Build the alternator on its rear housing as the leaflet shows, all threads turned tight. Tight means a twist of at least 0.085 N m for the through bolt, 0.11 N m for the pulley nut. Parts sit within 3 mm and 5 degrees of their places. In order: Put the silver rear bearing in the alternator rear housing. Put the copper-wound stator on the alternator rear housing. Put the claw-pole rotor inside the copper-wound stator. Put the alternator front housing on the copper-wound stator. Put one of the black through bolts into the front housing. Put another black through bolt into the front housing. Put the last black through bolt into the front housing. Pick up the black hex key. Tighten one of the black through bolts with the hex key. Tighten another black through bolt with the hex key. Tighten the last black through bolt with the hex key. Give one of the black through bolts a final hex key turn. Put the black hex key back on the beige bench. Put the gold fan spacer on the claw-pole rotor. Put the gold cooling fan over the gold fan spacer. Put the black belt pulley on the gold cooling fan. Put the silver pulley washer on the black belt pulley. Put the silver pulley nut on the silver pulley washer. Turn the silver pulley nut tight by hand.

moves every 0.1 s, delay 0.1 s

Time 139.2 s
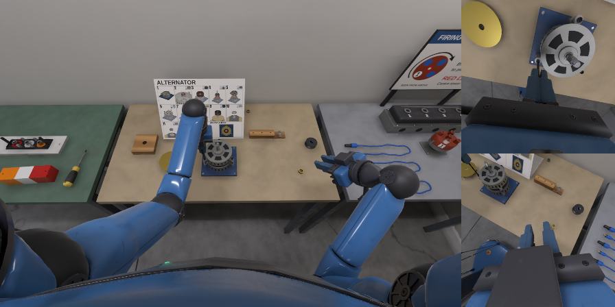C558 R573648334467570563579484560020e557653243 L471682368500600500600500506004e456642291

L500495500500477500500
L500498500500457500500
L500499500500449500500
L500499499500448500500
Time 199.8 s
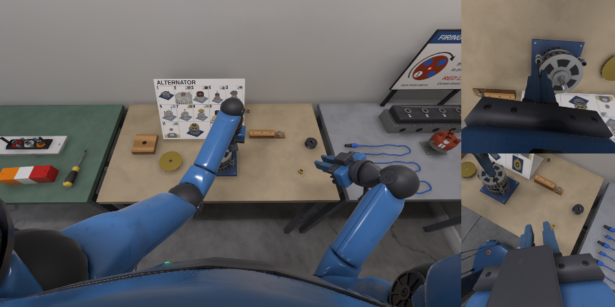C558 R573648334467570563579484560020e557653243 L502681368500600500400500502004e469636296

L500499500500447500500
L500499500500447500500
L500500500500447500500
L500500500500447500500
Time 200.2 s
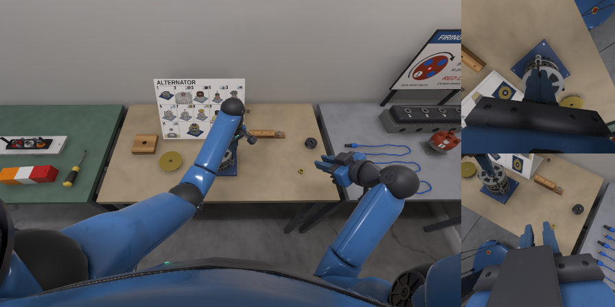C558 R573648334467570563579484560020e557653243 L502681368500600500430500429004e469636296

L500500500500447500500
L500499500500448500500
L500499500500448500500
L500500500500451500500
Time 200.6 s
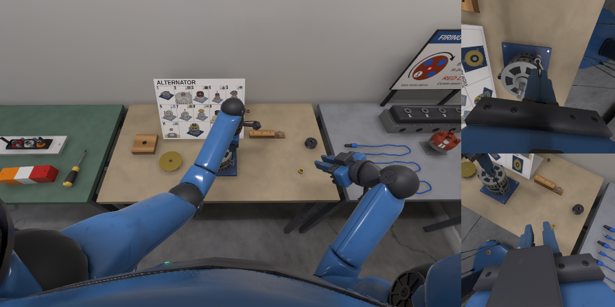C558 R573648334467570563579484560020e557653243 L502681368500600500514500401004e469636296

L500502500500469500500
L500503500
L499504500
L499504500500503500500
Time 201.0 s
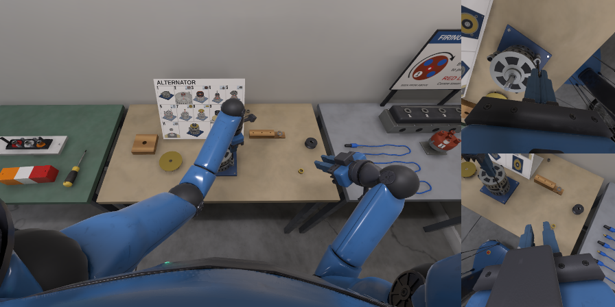C558 R573648334467570563579484560020e557653243 L502682368500600500540500408004e469636296

L500503500500521500500
L500503501500541500500
L499503500500549500500
L499503500500551500500
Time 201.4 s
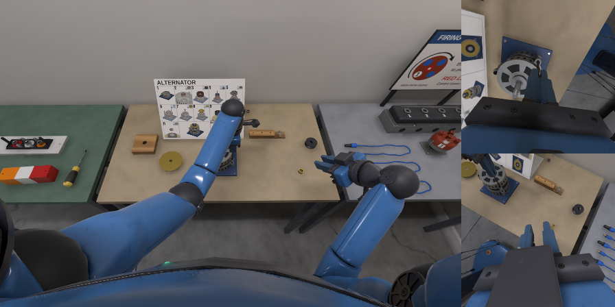C558 R573648334467570563579484560020e557653243 L502683369500600500500500400004e469636297

L499503499500551500500
L499503499500551500500
L499503498500551500500
L500503498499551501500
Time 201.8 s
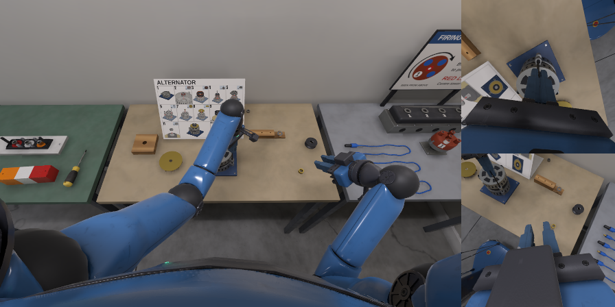C558 R573648334467570563579484560020e557653243 L502683368501600501430501428004e469636296

L501503497499551501500
L501503497499551500500
L502502498499551500500
L502502498499551500500
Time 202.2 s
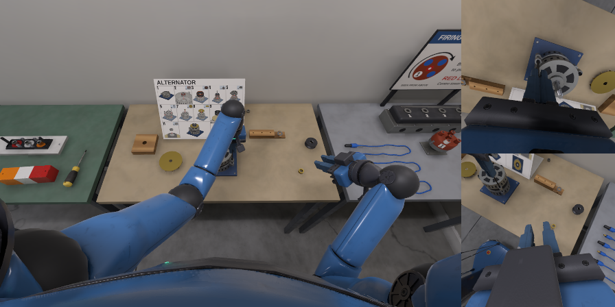C558 R573648334467570563579484560020e557653243 L502683368499600501400499507004e469636295

L502502499499551499500
L501502500499551499500
L501501501499551499500
L501500501499547500500
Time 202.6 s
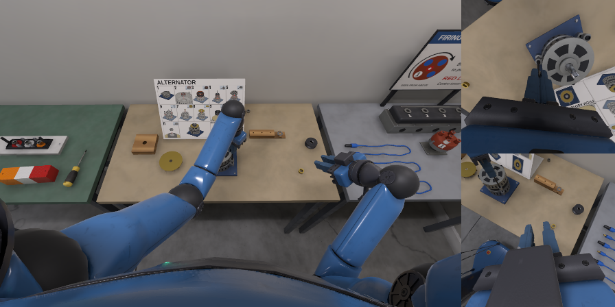C558 R573648334467570563579484560020e557653243 L502683368500600500427500568004e469636296

L501500501500529499500
L501500500500510499500
hold
hold
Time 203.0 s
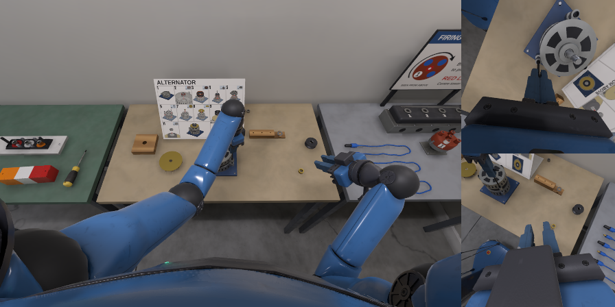C558 R573648334467570563579484560020e557653243 L502683368499600499455500589004e470636296

L501500500500511499500
L500500500500522499500
L500500499500525499500
L500500499501525499500
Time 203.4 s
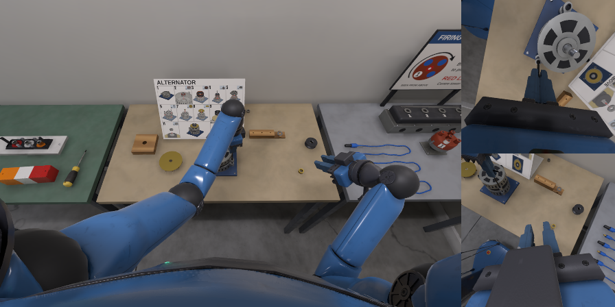C558 R573648334467570563579484560020e557653243 L502683368500600499475500597004e469636296

L500500499500525500500
L500500500500525500500
L500500500500525500500
L500500500500525500500
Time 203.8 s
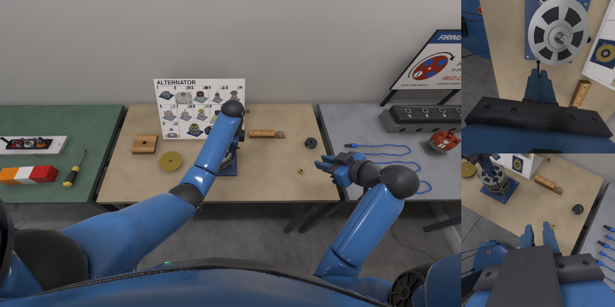C558 R573648334467570563579484560020e557653243 L502683368500600500514500599004e469636296

L500500500500525500500
L500500500500525500500
L500500500500525499500
L500500500500525499500
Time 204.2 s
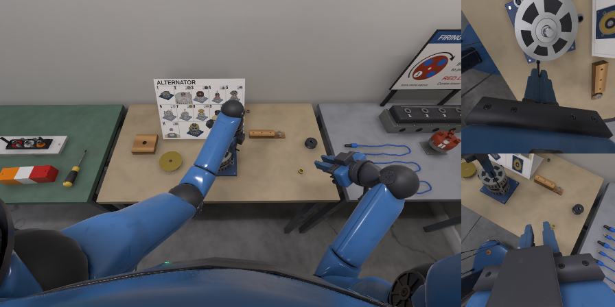C558 R573648334467570563579484560020e557653243 L502683368500600500551500586004e469636296

L500500500500525500500
L501500500500523500500
L501500500500514500500
hold
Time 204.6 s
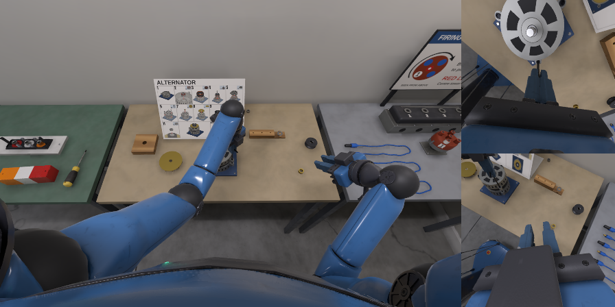C558 R573648334467570563579484560020e557653243 L502683368500600500578500563004e469636296

hold
L500500500500511500500
L500500500500522500500
L500500500500525500500
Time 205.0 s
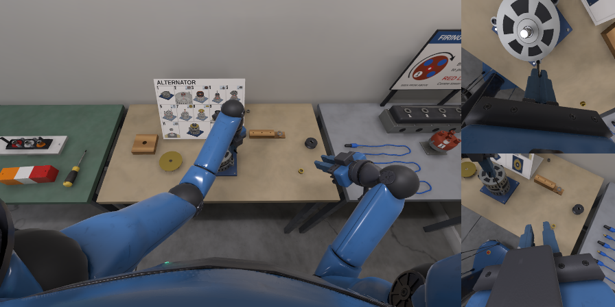C558 R573648334467570563579484560020e557653243 L502683368500600500585500552004e469636296

L500500500500525499500
L500500500500526499500
L500500500500524500500
L501500500500514500500
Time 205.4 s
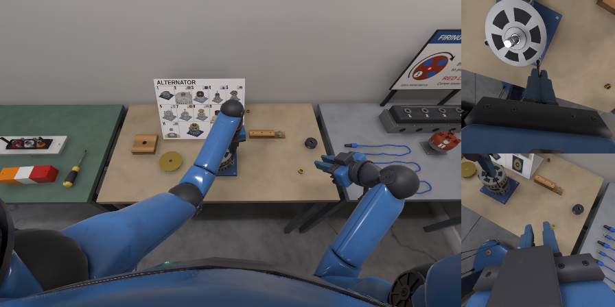C558 R573648334467570563579484560020e557653243 L502683368500600500599500516004e469636296

hold
hold
L500500500500507500500
L500500500500514500500
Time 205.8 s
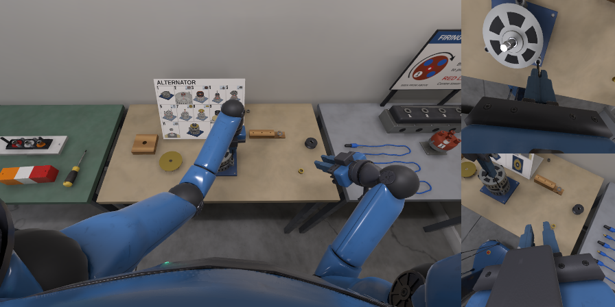C558 R573648334467570563579484560020e557653243 L502683368500600500600500506004e469636296

L500500500500515499500
L500500500500514499500
L501500500500508500500
hold
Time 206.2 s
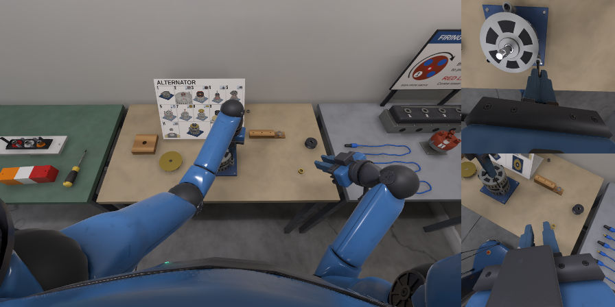C558 R573648334467570563579484560020e557653243 L502683368500600499599500485004e469636296

hold
hold
L500496500
L500492499501497499500
L500494499501478499500
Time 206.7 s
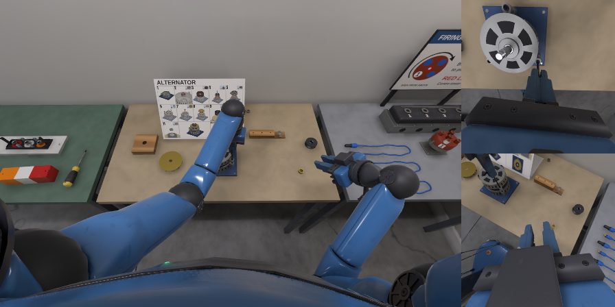C558 R573648334467570563579484560020e557653243 L502683368500600499599500484004e470636296

L499498499500457500500
L499499500499449500500
L500499500499448500500
L500500500500448500500
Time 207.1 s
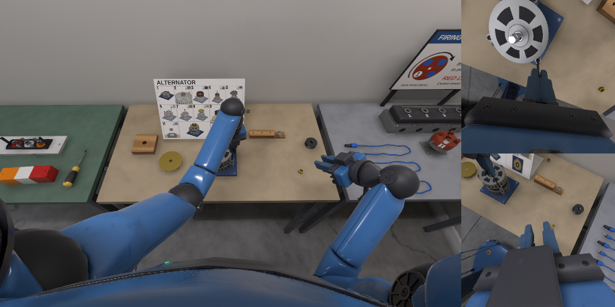C558 R573648334467570563579484560020e557653243 L502681368500600500593500537004e469636296

L500500500500447501500
L500500499500447500500
L500499499500448500500
L500500499500447500500
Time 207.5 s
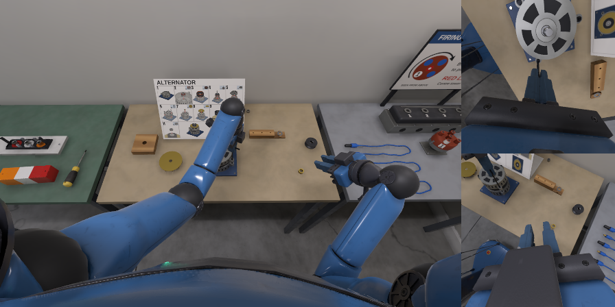C558 R573648334467570563579484560020e557653243 L502681368500600500537500593004e469636296

L500500500500447500500
L500500500500448500500
L500499500499448500500
L500499500499447500500
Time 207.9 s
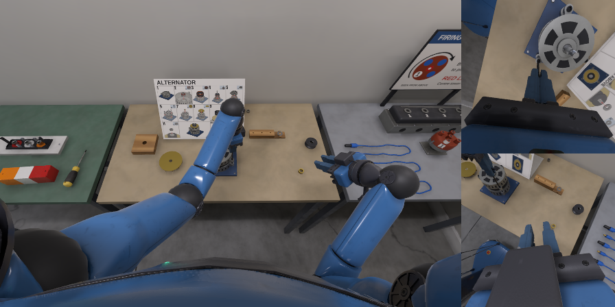C558 R573648334467570563579484560020e557653243 L502682368500600500458500591004e469636296

L500499500500447500500
L501500499500447500500
L501500499500447500500
L500500500500447500500
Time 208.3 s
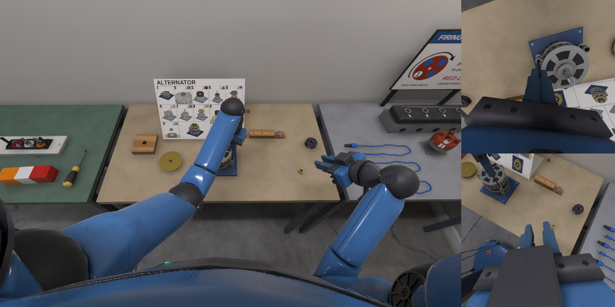C558 R573648334467570563579484560020e557653243 L502681368500600500405500532004e469636296

L500499500500448500500
L500499500500448500500
L500500500500447500500
L500500500500447500500
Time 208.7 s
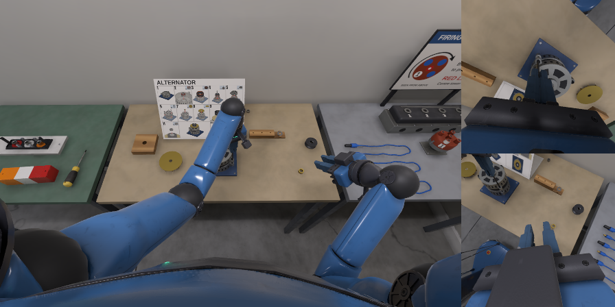C558 R573648334467570563579484560020e557653243 L502681368500600500417500444004e469636296

L500500500500447500500
L500499500500447500500
L500499501500448500500
L500500501500448500500
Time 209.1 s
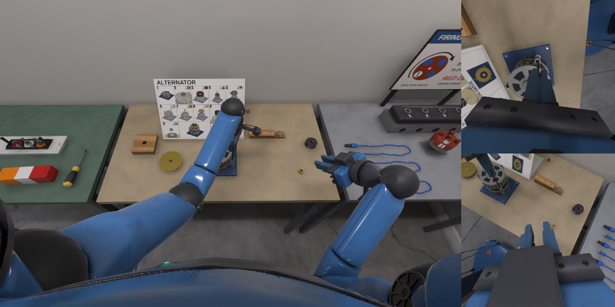C558 R573648334467570563579484560020e557653243 L502681368500600500474500403004e469636296

L500500500500451500500
L500502499500469500500
L500504499
L500504500
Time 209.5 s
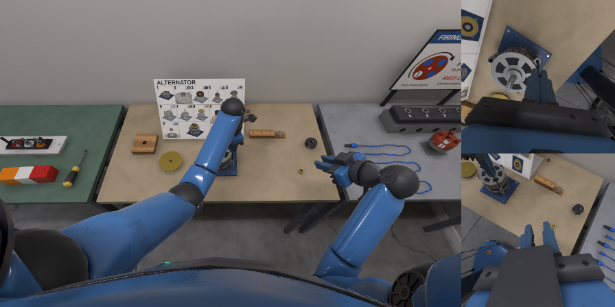C558 R573648334467570563579484560020e557653243 L502682368500600500539500408004e469636296

L500504500500501500500
L500503500500508500500
L500503501500515500500
L500503501500511500500
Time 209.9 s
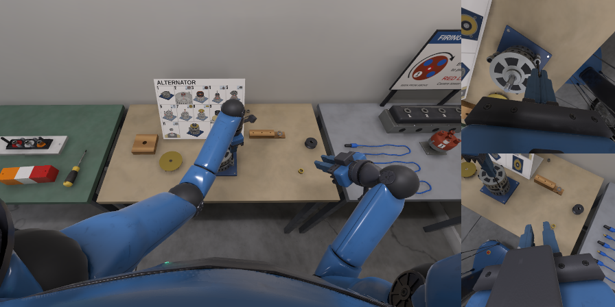C558 R573648334467570563579484560020e557653243 L502683369500600500533500405004e470636297

L500503501500504500500
hold
hold
L499503500500512500500
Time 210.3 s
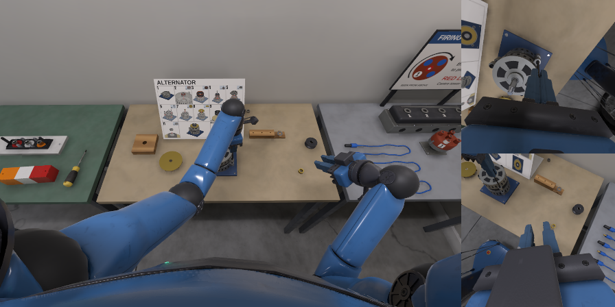C558 R573648334467570563579484560020e557653243 L502683369500600500526500404004e470635297

L498503500500523500500
L498503499500526500500
L499503499500526500500
L499503498500526500500
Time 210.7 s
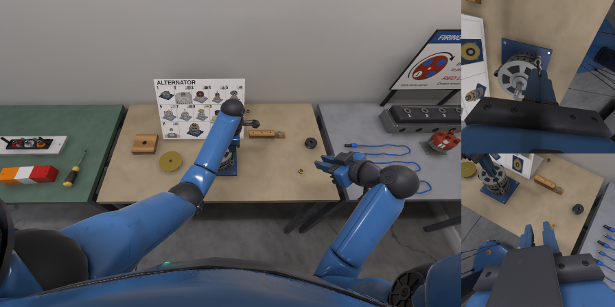C558 R573648334467570563579484560020e557653243 L502683368501600500495500400004e469636296

L500503498500525500500
L500503498500516500500
hold
hold
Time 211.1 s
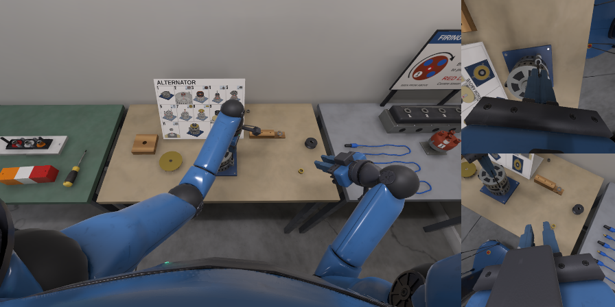C558 R573648334467570563579484560020e557653243 L502683368501600501467501406004e469636296

L500503498499511501500
L501503498499523501500
L501503498499526500500
L501503499499526500500
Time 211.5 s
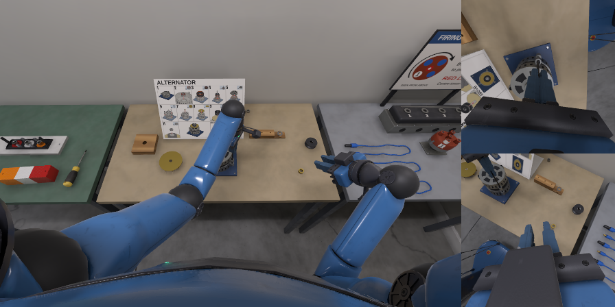C558 R573648334467570563579484560020e557653243 L502683368500600501452501412004e469636296

L501503500499527500500
L501503500499525500500
L500503500499515500500
L500503500499506499500
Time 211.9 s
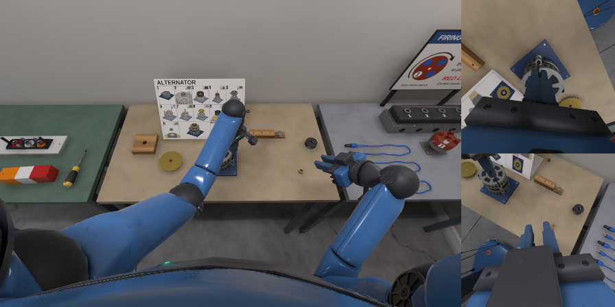C558 R573648334467570563579484560020e557653243 L503683368500600501423500437004e470636296

hold
hold
L500503500500511500500
L499503500500522500500
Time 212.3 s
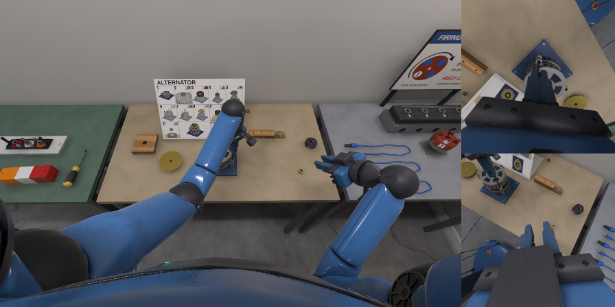C558 R573648334467570563579484560020e557653243 L502683368500600500419500441004e470636296

L499503500500526500500
L499503499500527500500
L499503499500527500500
L499503499500525500500
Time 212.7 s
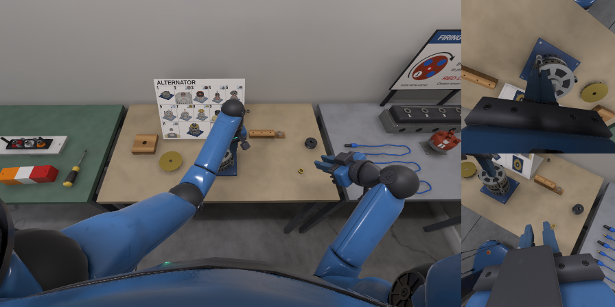C558 R573648334467570563579484560020e557653243 L502683368500600500404500473004e469636296

L499503499499515500500
L500503499499505500500
hold
hold
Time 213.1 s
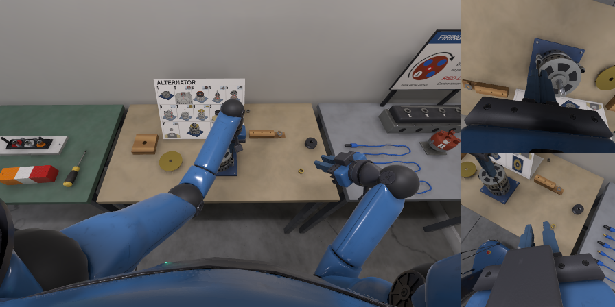C558 R573648334467570563579484560020e557653243 L502683368501600500400501496004e469636296

L499503499499512500500
L499503499500523500500
L499503499500526500500
L500503499499526501500
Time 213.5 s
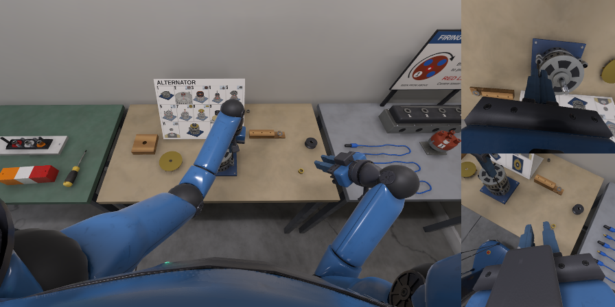C558 R573648334467570563579484560020e557653243 L502683368501600501401501513004e469636296

L500503499499526501500
L499503499499525500500
L499503499499516500500
hold
